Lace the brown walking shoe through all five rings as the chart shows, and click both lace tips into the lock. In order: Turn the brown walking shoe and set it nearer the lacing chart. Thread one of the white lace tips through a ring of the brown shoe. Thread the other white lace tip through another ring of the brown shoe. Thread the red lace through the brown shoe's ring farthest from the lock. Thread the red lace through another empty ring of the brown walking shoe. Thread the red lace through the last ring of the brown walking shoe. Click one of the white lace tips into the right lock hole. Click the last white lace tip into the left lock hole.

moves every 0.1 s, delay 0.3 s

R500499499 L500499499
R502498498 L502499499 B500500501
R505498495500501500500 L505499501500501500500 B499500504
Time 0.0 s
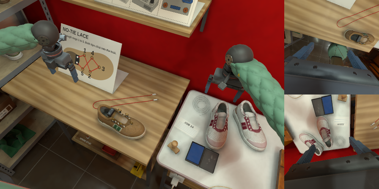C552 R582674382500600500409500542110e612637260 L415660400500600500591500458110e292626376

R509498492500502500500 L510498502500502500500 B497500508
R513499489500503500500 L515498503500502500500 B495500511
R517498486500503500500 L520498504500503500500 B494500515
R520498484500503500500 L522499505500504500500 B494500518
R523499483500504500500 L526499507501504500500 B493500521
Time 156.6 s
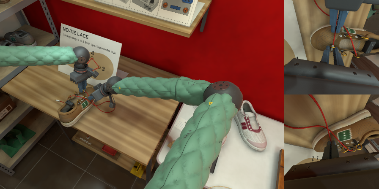C552 R427719416428567517452470418003e562629342 L416715425485597480441475423014e312628387

hold
L501499499500500500497
hold
hold
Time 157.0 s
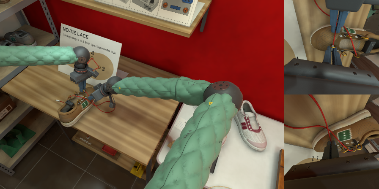C552 R427719416428567517452470418003e562629342 L416715425484597479441474424006e312628388

L500498499500500500507
hold
hold
hold
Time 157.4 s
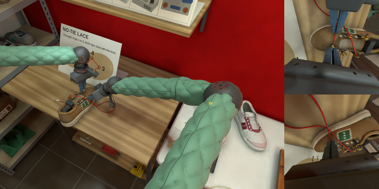C552 R427719416428567517452470418003e562629342 L416715425485597479441474424005e312628388

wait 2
R501499498500500500521
hold
L501499499
hold
R503495498
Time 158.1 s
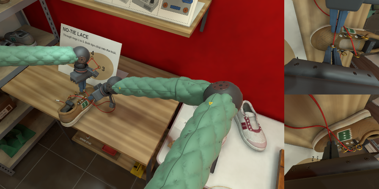C552 R427719415428567517452469418004e562629342 L416715425485597479441474424006e312628388

R509489497 L500498499
R516483496 L499498500
R521478495 L497498502
R525472494 L494498504
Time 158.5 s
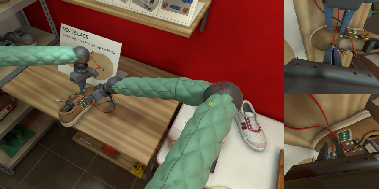C552 R427719415428567517452469418024e563629342 L416715425485597479441474424006e312628388

R529466495 L490497507
R536464491500499499500 L486498509
R544470483500496497500 L485498511
R550478475500492494500 L483498512
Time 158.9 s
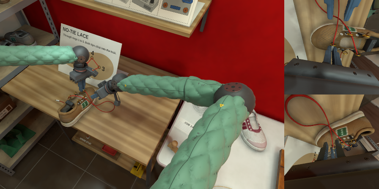C552 R435711414428567517452469418024e570624336 L415715426485597479441474424006e311628387

R551487470500490493500 L481498514e498501499
R551492467500489492500 L478499514501499500500e494500497
R553494465501489492500 L474501514502498499500e490500495
R552494465501489492500 L469503512504497498500
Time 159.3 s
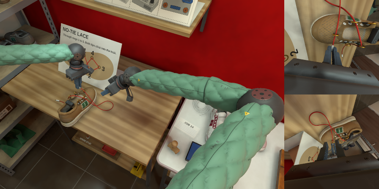C552 R452699408430570513455472415024e583618324 L408714431485597479441474424006e308628386

R553495465501489492500 L464506511505495496500
R553494466502488492500 L460507511506494495500
R553494465502489492500 L458508510506494495500
R552494466502489492500 L459508510506494496500e475505483
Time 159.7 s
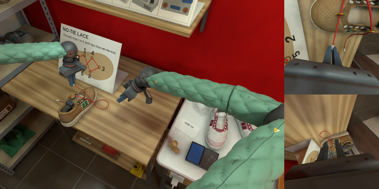C552 R473697394437577505465477409024e595615308 L398715437487597481442477422006e301627382

R552494467502489492500 L460508510507494496500e476503483
R553495467502489492500 L460508511507494496500e479503484
R554495466502489492500 L460508510506494496500
R552494467503489492500 L466505508506495497500
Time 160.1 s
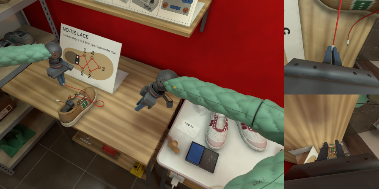C552 R495694381445584498478483404024e605612290 L381719441494599488448487415006e287629374

R552495467503489492500 L474505505505496498500
R554494467504489492500 L485501504503497499500
R553494468504489493500
R553495468504489493500
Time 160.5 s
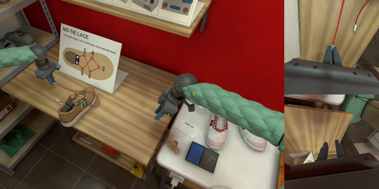C552 R516692367455589494491489401024e612611270 L366723446500600497455497411006e276629365

R553494468504489493500 L500499499
R548494470503490494500
R543494473503491495500
R533495480503493495500
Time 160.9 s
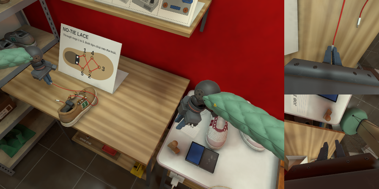C552 R538690354465593494506495400024e617613248 L362724447501600499457500410006e274630363

R522497487502495496500
R513498492501497498500
R505498496
hold
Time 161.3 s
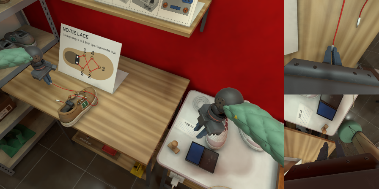C552 R555688344472596495518500402024e618616230 L361723447501600499457500410006e274630363

hold
hold
hold
R499499499
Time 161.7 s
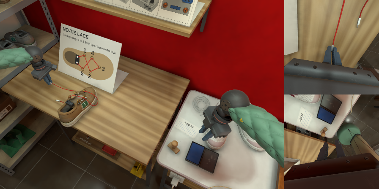C552 R559688342474596495520500402024e618616227 L362724447501600499457500410006e274630363

R498499499 L499499499
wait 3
L491500503
L482501506
L473502510
L469503512e497501497
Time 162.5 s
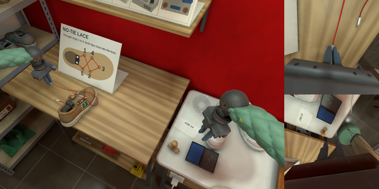C552 R559688342474596495520500402024e618616227 L362724447501600499457500410006e274630363

Re500496508 L467504513e497501497
L466504513e499503499
L466504512e500503500
L467504512e501502501
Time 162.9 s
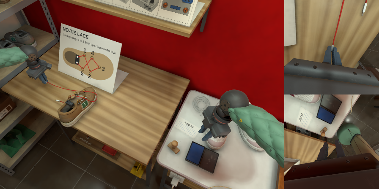C552 R559688342474596495520500402024e618617227 L352725451501600499457500410006e272630360

L474502510
L483501506
L491500502
hold
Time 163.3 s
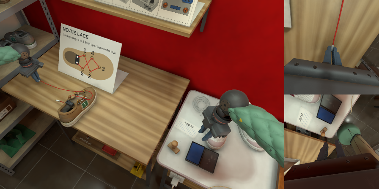C552 R559688341474596495520500402024e618616227 L339727456501600499457500410006e269630358

hold
hold
hold
hold
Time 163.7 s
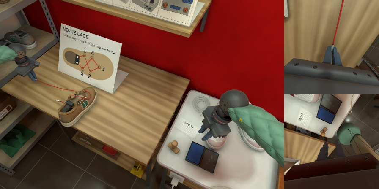C552 R559688342474596495520500402024e618616227 L334728458501600499457500410006e268630357

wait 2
L496501501
L494504502
L500508499
L507510496
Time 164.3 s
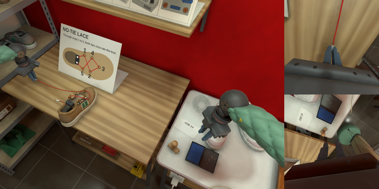C552 R559688342474596495520500402024e618616227 L334728458501600499457500410006e268630357

L509510496
L505509497500500500518
L502505498
hold
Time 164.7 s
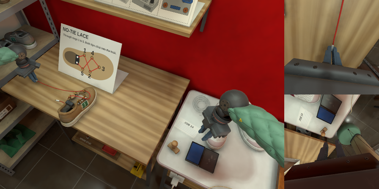C552 R559688342474596495520500402024e618616227 L334731458501600499457500410006e269632358

L500500499
hold
hold
hold
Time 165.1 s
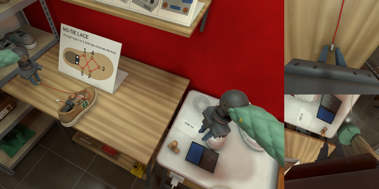C552 R559688342474596495520500402024e618616227 L335734458501600499457500410024e270633359

L505494497
L510490494
L513489493501500501500
L512494493
L509497495
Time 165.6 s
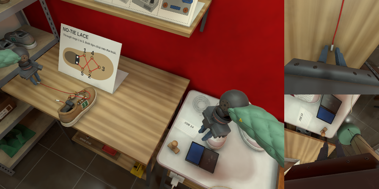C552 R559688342474596495520500402024e618616227 L337733457501600499457500410024e270633359

hold
hold
hold
hold
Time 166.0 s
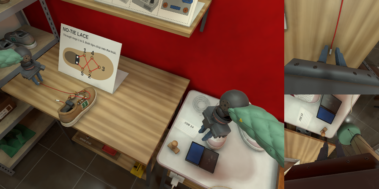C552 R559688341474596495520500402024e618616227 L341731455500600500457500410024e270632359

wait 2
L501501499500497500500
L502504499500494500500
L502507499
L501507499e508501508
L500504499e508501508
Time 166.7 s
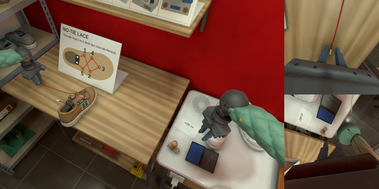C552 R559688341474596495520500402024e618616227 L341732455500600500460500408024e270632359

hold
hold
R499499500 L499501500500500500497
hold
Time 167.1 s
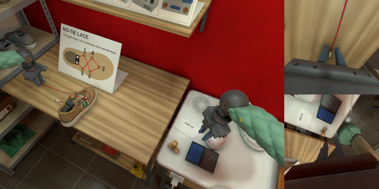C552 R559688341474596495520500402024e618616227 L342734455500600500462500407023e271632360

hold
hold
L499501499500500500497
hold
L499501499500500500497
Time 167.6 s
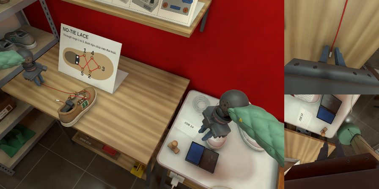C552 R559688342474596495520500402024e618616227 L342734455500600500462500407020e271632360

hold
L499501499500500500497
hold
L499501499500500500497
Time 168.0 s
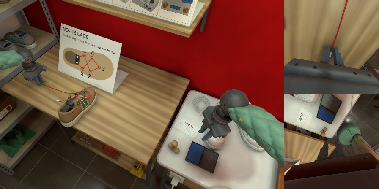C552 R559688342474596495520500402024e618616227 L342734455500600500462500407014e271632360

hold
L499501499500500500497
hold
hold
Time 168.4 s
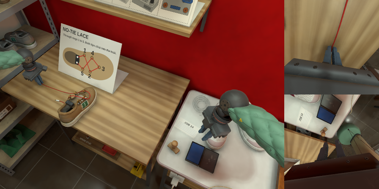C552 R559688342474596495520500402024e618616227 L342734455500600500462500407006e271632360

L499501499500500500507
hold
hold
hold
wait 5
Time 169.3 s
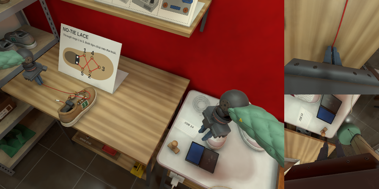C552 R559688342474596495520500402024e618616227 L342734455500600500462500407005e271632360

L503492497498500501500
L507482496496500502500
L513469494493500504500
L519460491490500506500
L532458485489501506500e523487521
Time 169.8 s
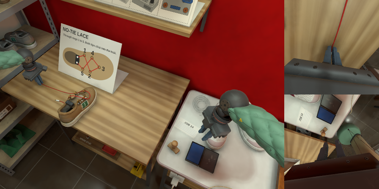C552 R559688342474596495520500402024e618616227 L342733455499600499462499407006e272632360

L543463480490503505500e527489524
L551471476492504504500e529492524
L552478475493504503500e529495523
L554480474493504502500e532496524
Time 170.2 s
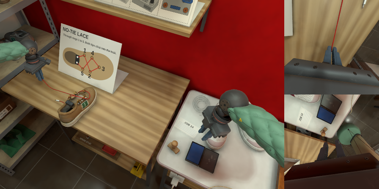C552 R559688342474596495520500402024e618616227 L350719451493599487463485408006e276628365

L554481474493504502500e534499524
L554480474493504502500e536498524
L554482473494504502500e538498524
L554484473494504501500e539499523
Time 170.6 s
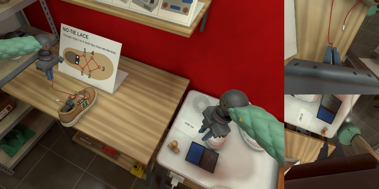C552 R559688342474596495520500402024e618616227 L371710442487597478458474413006e286624373

L554484472495504501500e540500522
L553490470e539502520
L552495469e538504518
L553497469e538504517
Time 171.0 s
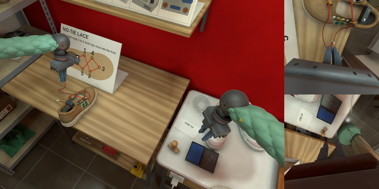C552 R559688342474596495520500402024e618616227 L394702431483594470454465418006e299622381

L553498468e542506517
L553501469500499500500e543508516
L553501470500498500500e545507515
L555504470500496501500e550508515
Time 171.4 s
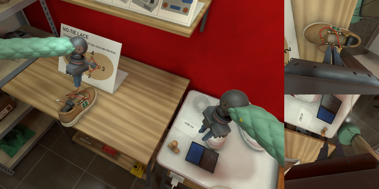C552 R559688342474596495520500402024e618615227 L417700419481593468453463420006e312622388

L556504472501495501500e553507514
Re500501507 L556505472501495501500e555508512
L555504472501495501500e553511509
Re500494507 L555503472501495501500e554510507
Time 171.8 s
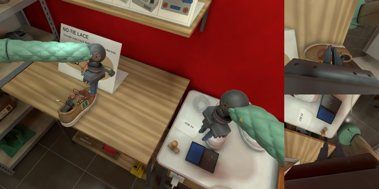C552 R559688342474596495520500402024e618615227 L439701406481593468456463418006e329624394

L552505473501495501500e554511505
Re500503506 L548504476501496501500e552509503
L542501480501496501500e545507501
L530503484e534508500
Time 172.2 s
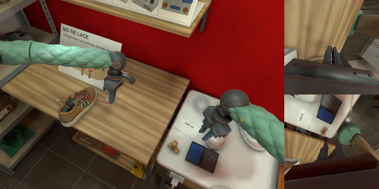C552 R559688342474596495520500402024e618615227 L463703395481593468463463415006e350626398

L520500489500498500500e526504500
Re499501507 L508500495e515505499
L502498499
hold
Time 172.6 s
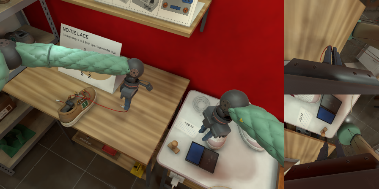C552 R559688342474596495520500402024e618615227 L480705387481593468468463413006e367628398

hold
hold
L499498499
hold
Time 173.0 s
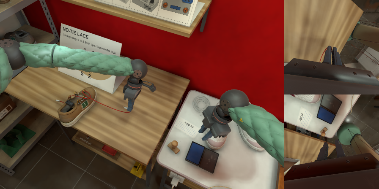C552 R559688342474596495520500402024e618615227 L483705386481593467469463413006e369628398

hold
hold
hold
L491498503
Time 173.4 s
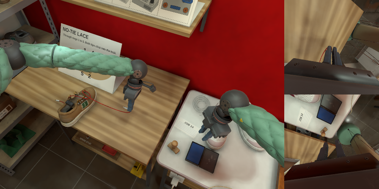C552 R559688342474596495520500402024e618616227 L483705386481593467469463413006e369628398

L481498508501499500500
L469497515
L460497519500499500500e469499499
L450496523500498501500e463497498
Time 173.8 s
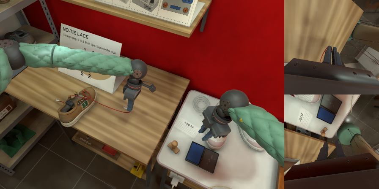C552 R559688342474596495520500402024e618616227 L482705386481593468469463413006e368628398

L446496526e458496496
L444496528500498501500e458495495
Re500500506 L444495527e459495493
L444496527500499501500e461499492
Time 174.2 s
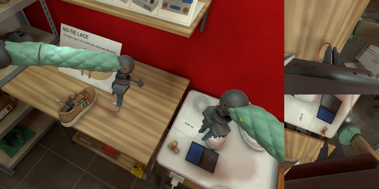C552 R559688342474596495520500402024e618615227 L467704394481593468470463412006e353627398

L443493528501498500500e459495490
L444495527500498499500e461499489
L446491527499499497500e460499487
L449490527498499496500e464499487
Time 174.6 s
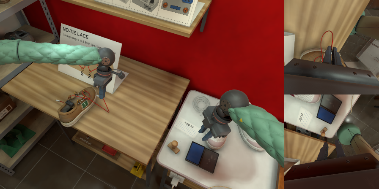C552 R559687342474596495520500402024e618615227 L444703405481593467472463411006e334624395

L454492523498499496500
L476504509498499497500
L496515496499500498500
L509519489
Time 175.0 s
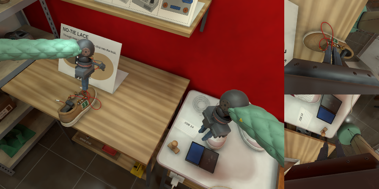C552 R559688342474596495520500402024e618616227 L422700417486593466473463411006e315622389

L510513491
L506506494
hold
hold
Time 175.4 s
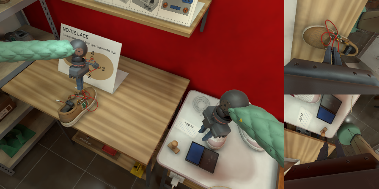C552 R559688342474596495520500402024e618616227 L418705418489593464472462412006e311626387

hold
hold
L498506497
L496512494
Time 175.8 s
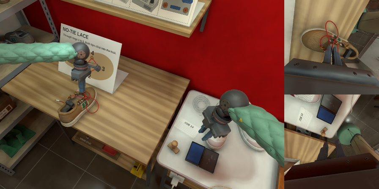C552 R559688342474596495520500402024e618616227 L419706416489593464473462411006e311627387

L495513493e501505500
L495509495
L493505498
L492502499
